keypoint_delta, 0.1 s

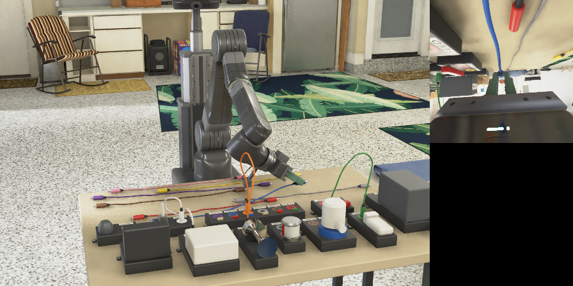R 248 638 1666, 77 58 27, -33 0 94, 13. Base. Camera 710, 0 30 96, 100 1 0

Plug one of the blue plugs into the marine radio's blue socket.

R498439503490508512498509488
